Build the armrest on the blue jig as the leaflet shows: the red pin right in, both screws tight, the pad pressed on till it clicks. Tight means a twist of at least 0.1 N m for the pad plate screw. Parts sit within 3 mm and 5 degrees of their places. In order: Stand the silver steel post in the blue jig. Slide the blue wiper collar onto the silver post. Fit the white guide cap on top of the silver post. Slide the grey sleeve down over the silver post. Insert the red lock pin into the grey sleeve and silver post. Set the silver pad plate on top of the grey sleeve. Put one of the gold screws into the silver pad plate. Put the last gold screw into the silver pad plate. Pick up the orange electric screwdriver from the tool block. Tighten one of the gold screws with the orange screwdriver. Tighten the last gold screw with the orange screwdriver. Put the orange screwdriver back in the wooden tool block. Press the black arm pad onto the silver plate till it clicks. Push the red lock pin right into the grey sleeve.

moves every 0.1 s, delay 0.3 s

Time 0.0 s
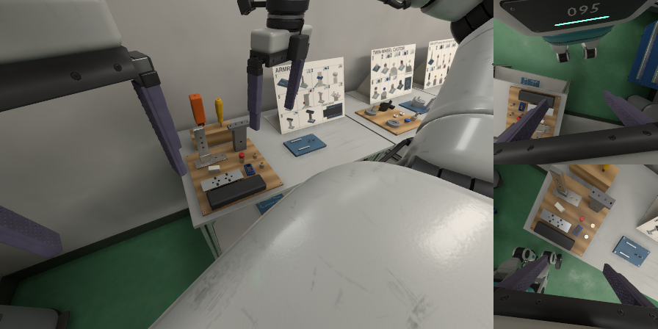C546 R518554340500600500570500571128e589502320 L465544273500600500430500429128e413493221 E454546

hold
B500500498
B500500493
B500500487
B500500480
B500500473
R501500500 B501500467
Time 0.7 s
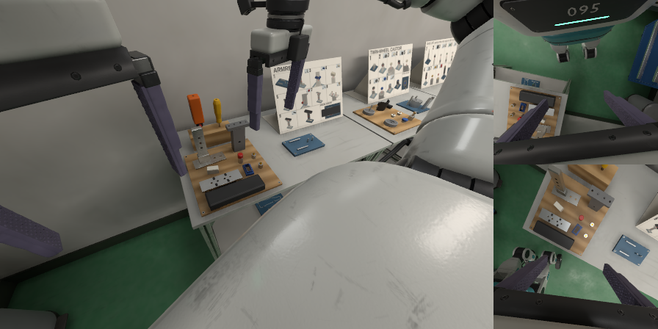C546 R518554340500600500570500571128e588502321 L465544273500600500430500429128e413493220 E454546

B501500461
B501500455
L501500500 B500500449
R501500500 B500500444
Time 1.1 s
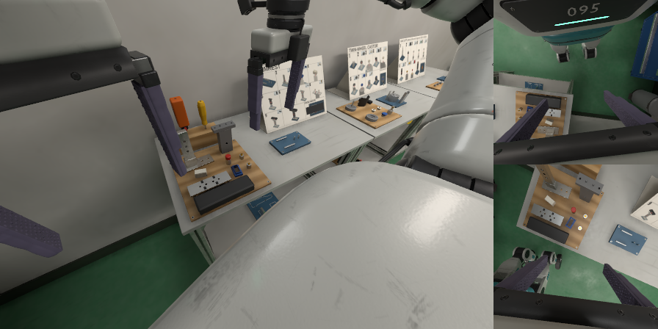C546 R518554340500600500570500571128e587502322 L465544273500600500430500429128e413493219 E454546

B501500440
B501500436
B501500431
B501500427
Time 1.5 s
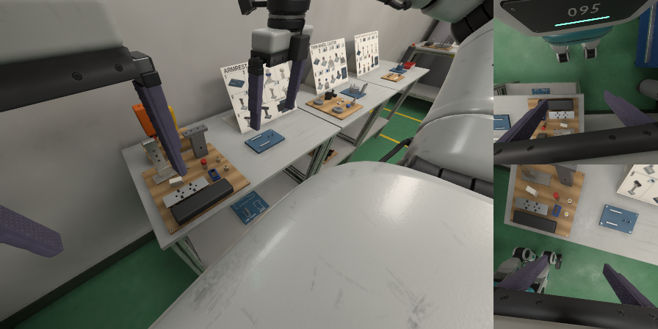C546 R518554340500600500570500571128e587503322 L465544273500600500430500429128e413493219 E454546

B501500425
L500500501 B501500423
B501500420
R501500500 B501500418
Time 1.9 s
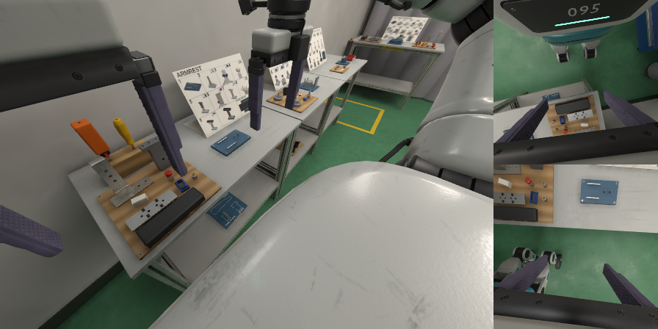C546 R518554340500600500570500571128e586503323 L465544273500600500430500429128e413493218 E454546

B501500418
B501500418
B501500418
B501499419
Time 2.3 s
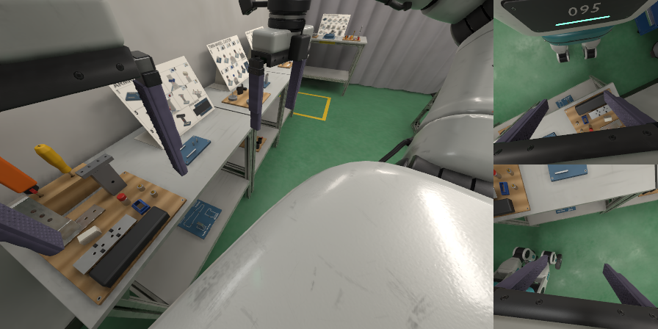C546 R518554340500600500570500571128e586503323 L465544273500600500430500429128e413493218 E454546

B501499420
B501500422
B500500424
B500500427
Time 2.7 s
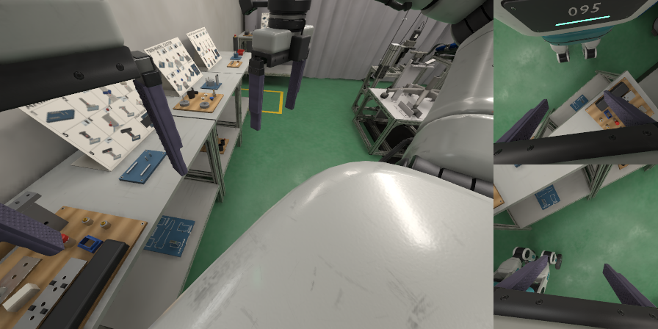C546 R519554340500600500570500571128e586503323 L465544273500600500430500429128e413493218 E454546

B501500430
B501500434
R499500500 B501500439
B501500443
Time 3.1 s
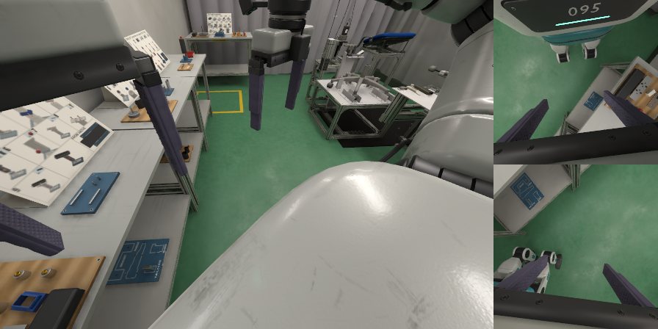C546 R518554340500600500570500571128e586503322 L465544273500600500430500429128e413493218 E454546

B501500448
B500500454
B500500460
L500500499 B500500465
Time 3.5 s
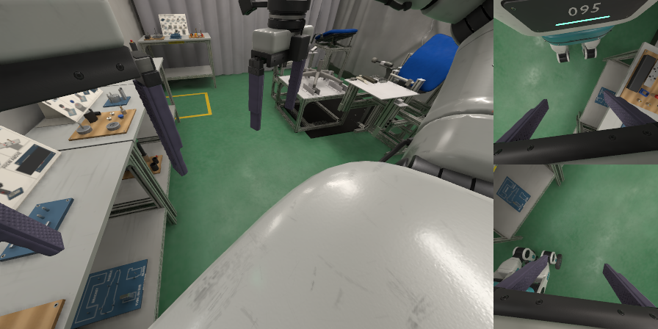C546 R518554340500600500570500571128e587503322 L465544273500600500430500429128e413493219 E454546

R499500500 B500500471
B500500478
B501500485
R499500500 L499500499 B501500492
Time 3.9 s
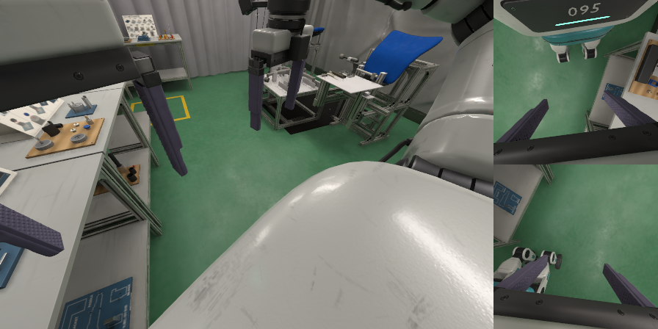C546 R518554340500600500570500571128e588503321 L465544273500600500430500429128e413493220 E454546

B502500497
B507500496
B516500490
B527500484
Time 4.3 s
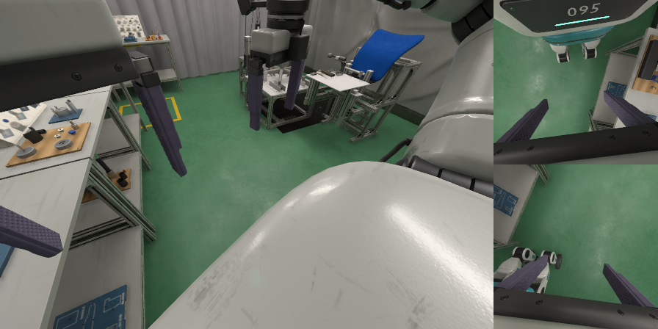C546 R518554340500600500570500571128e589502320 L465544272500600500430500429128e413493221 E454546

B537499478
B545499473
L500500502 B552499469
R500500500 B558498467
